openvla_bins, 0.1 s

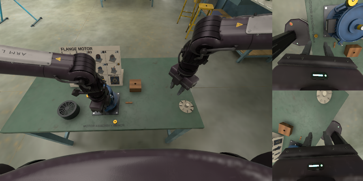R 196 -5 527, 0 57 82, 55 68 -47, 38. L -161 93 556, 0 57 82, 12 -81 57, 42. Base. Camera 1481, 0 -57 -82

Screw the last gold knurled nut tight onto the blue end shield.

145 124 127 128 128 128 87 135 139 141 128 127 128 97 128 128 128
